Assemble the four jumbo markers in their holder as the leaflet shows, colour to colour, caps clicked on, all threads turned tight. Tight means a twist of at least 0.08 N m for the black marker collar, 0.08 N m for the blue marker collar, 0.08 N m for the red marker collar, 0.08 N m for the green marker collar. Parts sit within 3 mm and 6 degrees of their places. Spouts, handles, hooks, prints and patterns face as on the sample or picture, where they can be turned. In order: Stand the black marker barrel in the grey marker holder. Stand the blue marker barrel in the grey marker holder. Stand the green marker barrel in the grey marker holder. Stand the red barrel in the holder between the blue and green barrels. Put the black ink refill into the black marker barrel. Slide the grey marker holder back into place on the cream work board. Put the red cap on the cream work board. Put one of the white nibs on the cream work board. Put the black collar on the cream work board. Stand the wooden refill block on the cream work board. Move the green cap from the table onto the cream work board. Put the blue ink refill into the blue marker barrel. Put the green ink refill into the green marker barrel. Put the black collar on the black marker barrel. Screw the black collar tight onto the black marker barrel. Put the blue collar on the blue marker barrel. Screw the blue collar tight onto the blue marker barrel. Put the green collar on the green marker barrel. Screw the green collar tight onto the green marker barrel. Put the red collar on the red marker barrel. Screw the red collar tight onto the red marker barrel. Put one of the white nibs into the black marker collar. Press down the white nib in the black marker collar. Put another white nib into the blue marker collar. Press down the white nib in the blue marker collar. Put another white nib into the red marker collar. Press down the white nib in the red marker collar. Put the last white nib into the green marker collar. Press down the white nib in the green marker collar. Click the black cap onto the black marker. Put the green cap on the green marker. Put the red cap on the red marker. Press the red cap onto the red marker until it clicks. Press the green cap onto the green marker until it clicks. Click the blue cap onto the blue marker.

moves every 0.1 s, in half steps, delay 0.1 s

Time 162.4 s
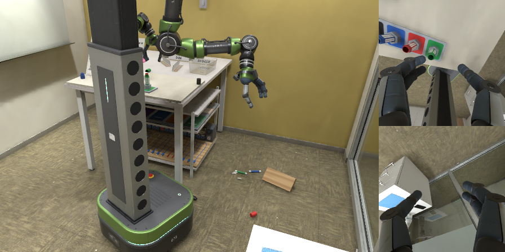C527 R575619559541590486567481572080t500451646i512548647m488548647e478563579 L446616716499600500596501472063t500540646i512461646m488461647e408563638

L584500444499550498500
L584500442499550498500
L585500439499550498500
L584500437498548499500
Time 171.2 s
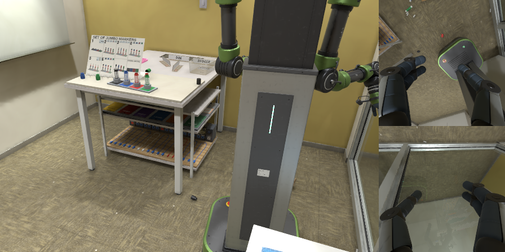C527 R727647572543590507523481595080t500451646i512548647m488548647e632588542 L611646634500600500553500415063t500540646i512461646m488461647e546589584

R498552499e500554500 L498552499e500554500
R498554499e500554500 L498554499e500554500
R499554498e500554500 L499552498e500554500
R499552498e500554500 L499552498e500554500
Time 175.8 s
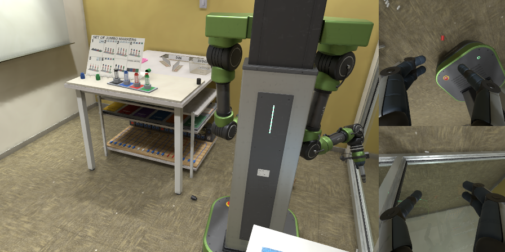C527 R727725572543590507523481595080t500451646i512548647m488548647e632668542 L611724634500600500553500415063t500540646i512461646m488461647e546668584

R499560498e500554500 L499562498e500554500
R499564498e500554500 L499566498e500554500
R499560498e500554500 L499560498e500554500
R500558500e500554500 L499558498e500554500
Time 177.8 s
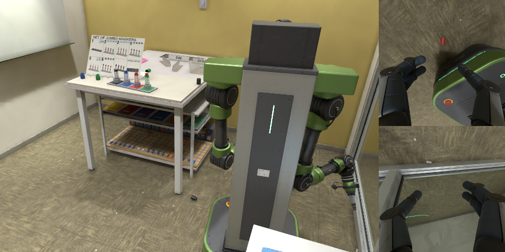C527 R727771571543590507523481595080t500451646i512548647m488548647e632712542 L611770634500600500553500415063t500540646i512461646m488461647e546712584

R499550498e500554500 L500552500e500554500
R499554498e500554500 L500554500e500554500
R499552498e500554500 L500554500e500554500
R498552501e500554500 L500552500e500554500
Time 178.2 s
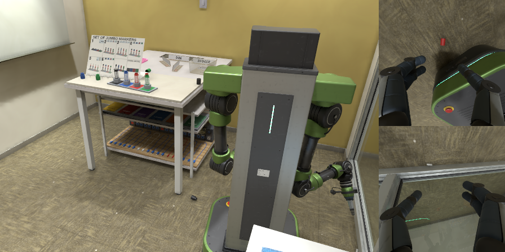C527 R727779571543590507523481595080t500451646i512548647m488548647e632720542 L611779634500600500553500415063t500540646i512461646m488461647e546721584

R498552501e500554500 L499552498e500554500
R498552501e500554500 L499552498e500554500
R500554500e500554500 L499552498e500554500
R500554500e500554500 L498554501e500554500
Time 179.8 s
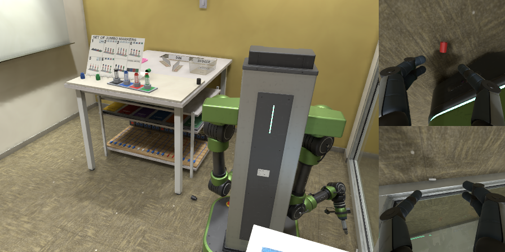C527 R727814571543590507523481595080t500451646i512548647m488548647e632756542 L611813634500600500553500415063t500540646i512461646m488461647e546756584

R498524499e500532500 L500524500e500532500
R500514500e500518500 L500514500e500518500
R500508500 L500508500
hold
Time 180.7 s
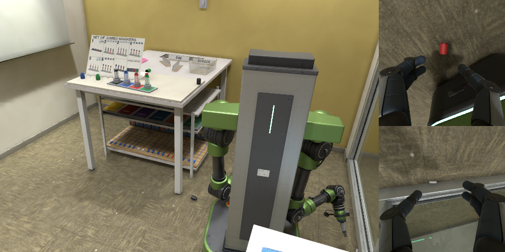C527 R727819571543590507523481595080t500451646i512548647m488548647e632762542 L611818634500600500553500415062t500540646i512461646m488461647e546763584

R557586482 L505580496t500495500i500505500m500505500
R566598482 L505590496t500499500i500501500m500501500
R567600480500502500500 L505592496t500491498i500507499m500507499
R557586482 L505580496t500497500i500503500m500503500
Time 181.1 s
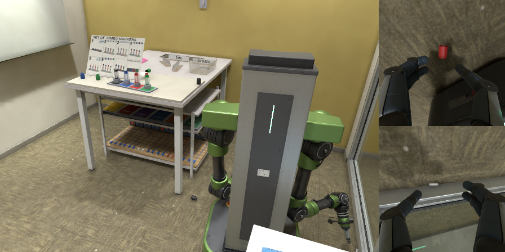C527 R736832569543590507523481595080t500451646i512548647m488548647e639763546 L612830633500600500553500415052t500535646i512466647m488466647e546763585

R546568485 L503562497t500490498i500508499m500508499
R526542491 L503538497t500502500i500499500m500500501
Lt500502500i500499500m500499500
hold
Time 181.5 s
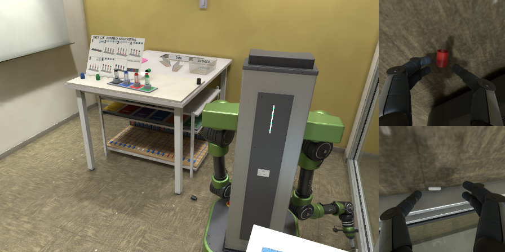C527 R744844566543590507524481595080t500451646i512548647m488548647e648764550 L613841633499600500553500415039t500528645i512472646m488472646e548762586

Lt500502501
hold
hold
R515512500 L498520501
R527526501502500499500 L498542501
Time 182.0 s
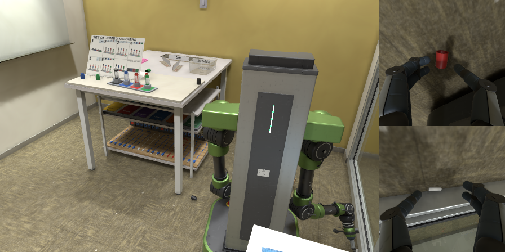C527 R744845566543590507524481595080t500451646i512548647m488548647e648764550 L613842633500600500553500415046t500532646i512469646m488469647e548762586

R532534502 L498556499
R526530503 L498552499
R516520504 L498534501501502498500
R510510508 L498518501
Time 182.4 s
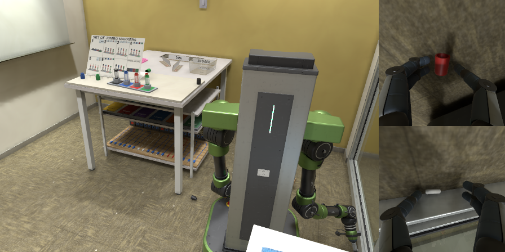C527 R749850566543590508524481595080t500451646i512548647m488548647e654763552 L612850633500600500553500415046t500532646i512469646m488469647e550762588

R505504509 L500506500
R503502512 L499502498500500500500
R501502512t500501500
R498502515
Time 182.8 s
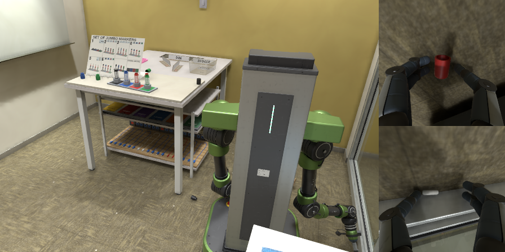C527 R750851567543590507524481595082t500449646i512548647m488548647e656763553 L612852633500600500552500415046t500532646i512469646m488469647e550762589

R497502518t500502500
R495500520t500503500
R495500520
R495500518
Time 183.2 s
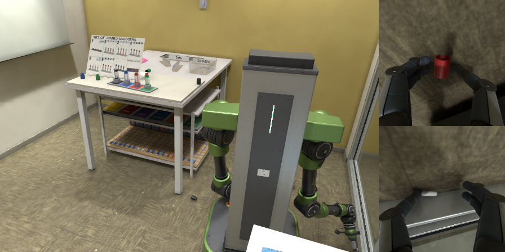C527 R750851570543590507524481595081t500450646i512548647m488548647e657763554 L612852633500600500552500415046t500532646i512469646m488469647e550762589

R495500518
R495500518
R495500518
R495500518
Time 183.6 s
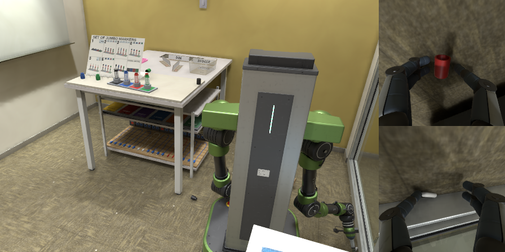C527 R749851573543590507524481595080t500451646i512548647m488548647e657763554 L612852633500600500552500415046t500532646i512469646m488469647e550762589

R495500518
R495500520
R495500520
R497500519
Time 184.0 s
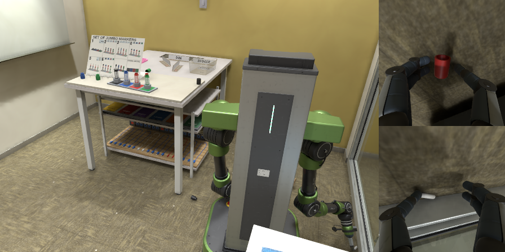C527 R748851576543590507524481595080t500451646i512548647m488548647e657763555 L612852633500600500552500415046t500532646i512469646m488469647e550762589

R497500518
R497500518
R497500513
hold
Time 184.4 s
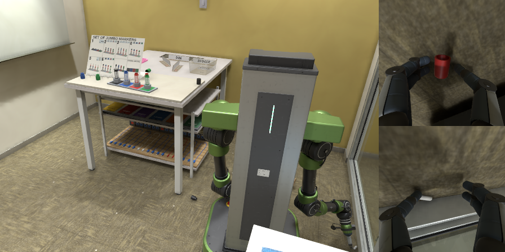C527 R748851579543590507524481595080t500451646i512548647m488548647e658763556 L612852633500600500552500415046t500532646i512469646m488469647e550762589

hold
hold
Lt500495500i500504500m500504500
Lm500505500
Lt500495500i500505500
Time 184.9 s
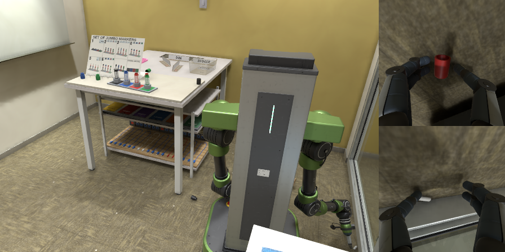C527 R747851579543590507524481595080t500451646i512548647m488548647e658763556 L612852633500600500552500415043t500530646i512471646m488470647e550762589

Lt500495500i500504500m500505500
Lt500495500i500504500m500505500
Lt500495500i500504500m500505500
Lt500495500i500504500m500505500
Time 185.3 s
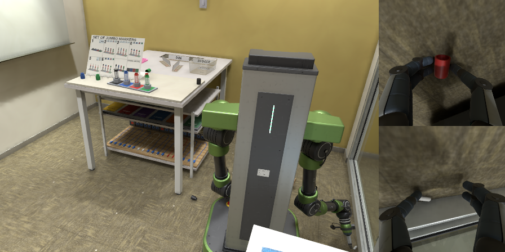C527 R747851579543590507524481595080t500451646i512548647m488548647e658763556 L612852633500600500552500415031t500524646i512476646m488476647e550762589

Lt500495500i500504500m500505500
Lt500499500i500504500m500501500
Lt500497498i500502499m500502499
Rt500500499 Lt500492497i500504498m500505498
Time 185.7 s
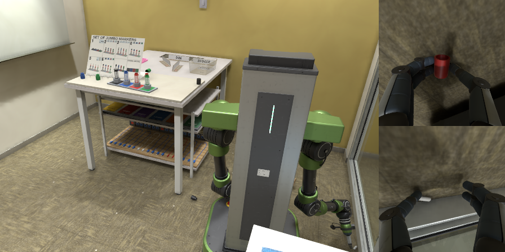C527 R747851579543590507524481595080t500451646i512548647m488548647e658763556 L612852633500600500552500415027t500522646i512478647m488478647e550762589

Lt500488496i500507498m500509497
L501496502
L501488504i500508498
Rt500500501 L503474510
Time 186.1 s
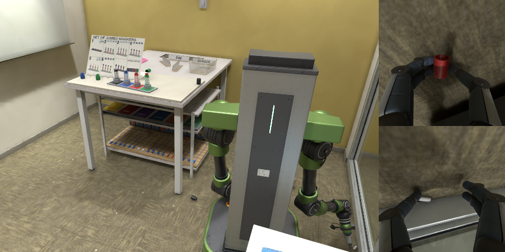C527 R748851580543590507524481595080t500451645i512548647m488548647e658763556 L612852633500600500552500415025t500520645i512478646m488478647e550762589

L506456515
L508440523
L511430526
L510426528
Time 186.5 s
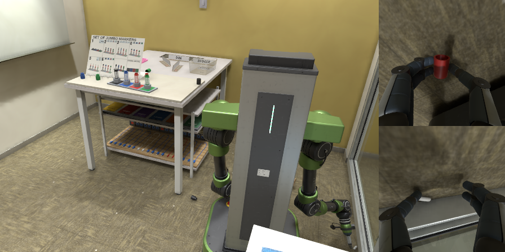C527 R747851580543590507524481595080t500451645i512548647m488548647e658763556 L613844635500600500552500415025t500520645i512478646m488478646e550762589

L509434525
L508446521
L505466511
hold
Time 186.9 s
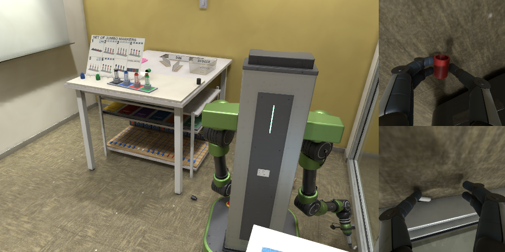C527 R747851580543590507524481595080t500451645i512548647m488548647e658763556 L615834639500600500552500415025t500520645i512478646m488478646e551762590

L501494502
hold
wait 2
R492498492502494499500
R485496481500488500500
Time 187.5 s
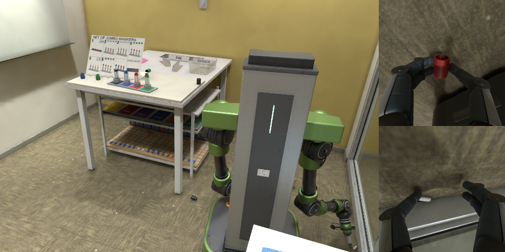C527 R747851580543590507524481595080t500451645i512548647m488548647e658763556 L615833640500600500552500415025t500520645i512478646m488478646e551762590

R483494469500484500500
R490494463500482500500
R505492465
R515494471
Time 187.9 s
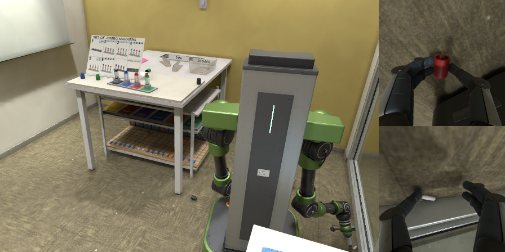C527 R745851576542590511517481597080t500451646i512548647m488548647e653763553 L615833640500600500552500415025t500520645i512478646m488478646e551762590

R518494483
hold
hold
hold
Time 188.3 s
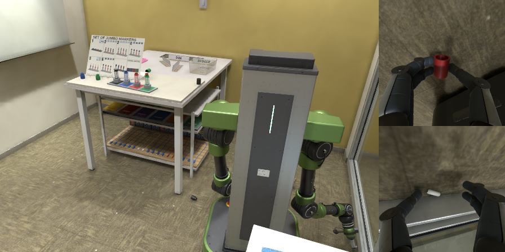C527 R747850572541590512514481597080t500451646i512548647m488548647e653763552 L615833640500600500552500415025t500520645i512478646m488478646e551762590

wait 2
R510502499
R521504500499500498500
R526504505
R524504510
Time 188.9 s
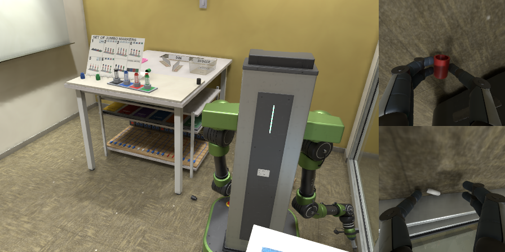C527 R749850572542590512514481597080t500451646i512548647m488548647e654763553 L615833640500600500552500415025t500520645i512478646m488478646e551762590

R519500516
R514500519
R510498520
R507498519 Lt500491497i500509497m500509497
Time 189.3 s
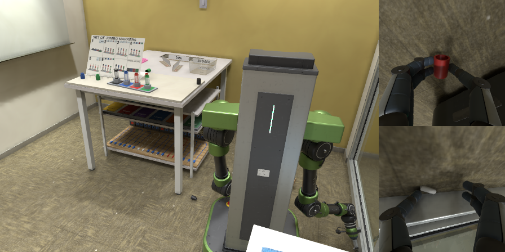C527 R752851574542590511514481597080t500451646i512548647m488548647e658763555 L615833640500600500552500415025t500520645i512478646m488478646e551762590

R504498515
R500498516
R497498518
R491498519
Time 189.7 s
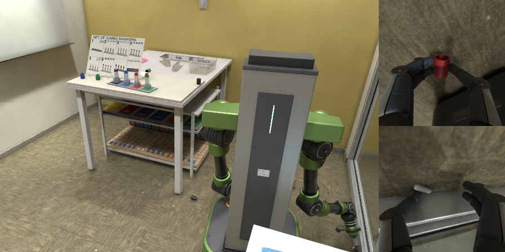C527 R753851577542590511514481597080t500451646i512548647m488548647e660762556 L615833640500600500552500415025t500520645i512478646m488479646e551762590

R487498520
R486498518
R484498519
R486498518
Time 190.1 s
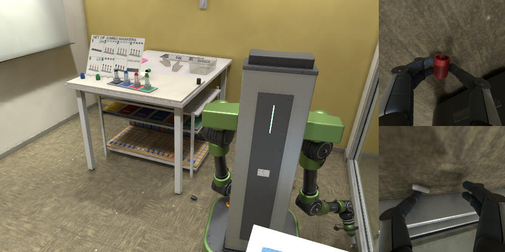C527 R752851580542590511514481597080t500451646i512548647m488548647e660762556 L615833640500600500552500415025t500520645i512478646m488479646e551762590

R489498513
hold
hold
hold
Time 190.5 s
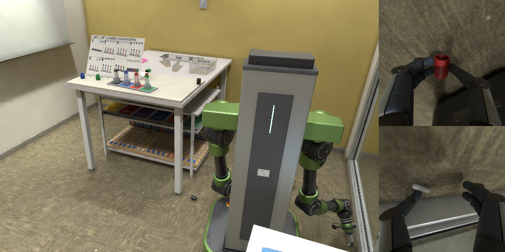C527 R750851583542590511514481597080t500451646i512548647m488548647e659762557 L615833640500600500552500415025t500520645i512478646m488479646e551762590

hold
R496500507
R494500516
R489498522
R487498520
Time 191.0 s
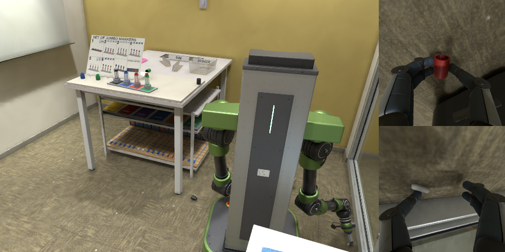C527 R749851584542590511514481597080t500451646i512548647m488548647e659762557 L615833640500600500552500415025t500520645i512478646m488479646e551762590

R485498521502500499500
R485498521
R484498519
R484500519
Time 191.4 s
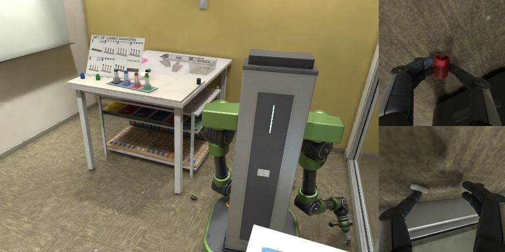C527 R747851587542590512514481597080t500451646i512548647m488548647e658762557 L615833640500600500552500415025t500520645i512478646m488479646e551762590

R484500519
R486500518
R489500513
hold
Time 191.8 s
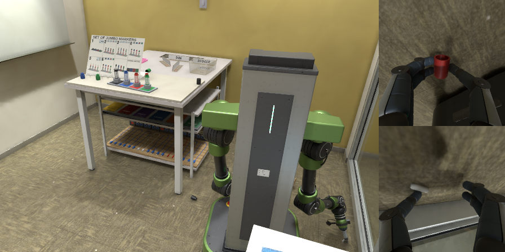C527 R744851591542590512514481597080t500451646i512548647m488548647e658762557 L615833640500600500552500415025t500520645i512478646m488479646e551762590

hold
hold
hold
hold
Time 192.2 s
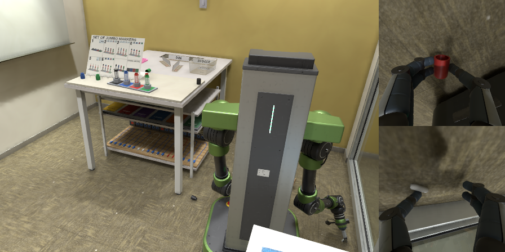C527 R744851591542590512514481597080t500451646i512548647m488548647e658762558 L615833640500600500552500415025t500520645i512478646m488479646e551762590

R501494498t500508500i500492500m500492500
R503486495t500512500i500489500m500489500
R505470495t500512500i500489500m500489500
R505458495500498500500t500512500i500488500m500488500
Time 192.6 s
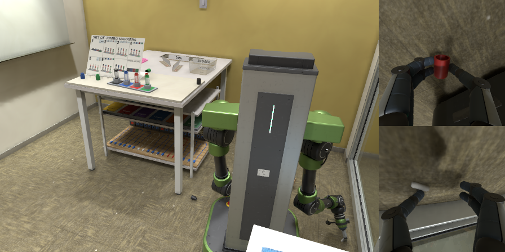C527 R744850591542590512514481597065t500459646i512541647m488541647e657763557 L615833640500600500552500415025t500520645i512478646m488479646e551762590

R503464495497492503500t500512500i500488500m500488500
R500478494495486505500t500512500i500488500m500488500
R495492491491476511500t500502500i500498500m500498500
R495498489489470513500t500510497i500491498m500491498
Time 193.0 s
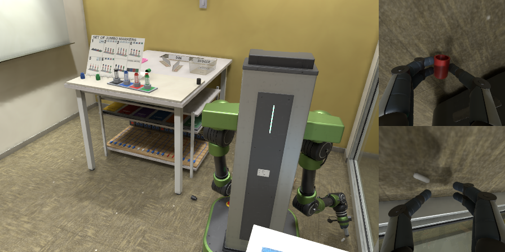C527 R744845590540591512509483598039t500472646i512528647m488528647e656763556 L615833640500600500552500415025t500520645i512478646m488479646e551762590

R494498487486464516500t500504500i500496500m500496500
R494498487486460516500t500510497i500492498m500492498
R494498487484458517500t500520493i500483495m500483495
R494500487486458516500t500503499i500497499m500497499
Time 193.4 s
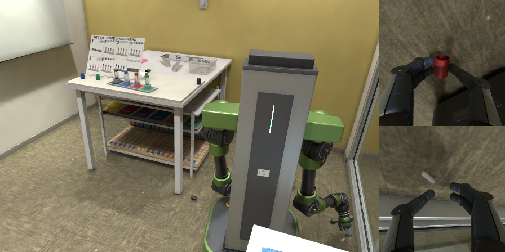C527 R743845588528595512490490599026t500479644i512522646m488522646e656763556 L615833640500600500552500415025t500520645i512478646m488479646e551762590

R494500487484458517500t500510497i500491498m500491498
R494500485484458519500t500488505i500508503m500508503
R494498485484458519500t500491504
R494498487486458518500
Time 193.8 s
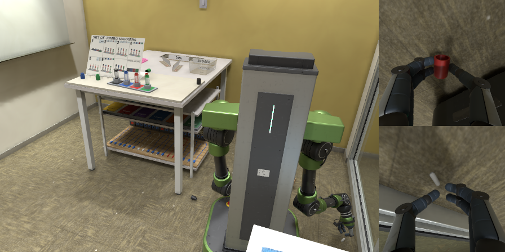C527 R742846586515598509467496594015t500484643i512517645m488517645e657763556 L615833640500600500552500415025t500520645i512478646m488479646e551762590

R494498487486460516500
R495500489485462514500
R497500490487468512500
R498498492491474511500
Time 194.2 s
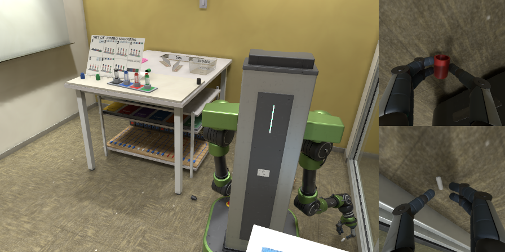C527 R741846583504600504447499585028t500477646i512522646m488522646e658763556 L615833640500600500552500415025t500520645i512478646m488479646e551762590

R498498494 Lt500492498m500509497
hold
hold
R498498501500498500500
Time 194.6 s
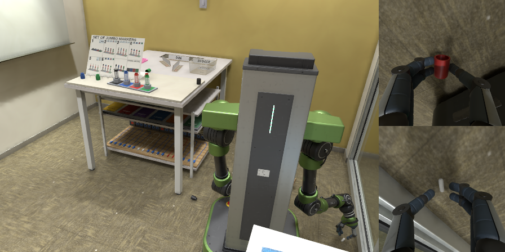C527 R740846582500600501440499580028t500477646i512522646m488522646e658762556 L615833640500600500552500415025t500521645i512479646m488479646e551762590

hold
R500498500
hold
hold
R499514498t500503499i500499500m500499500
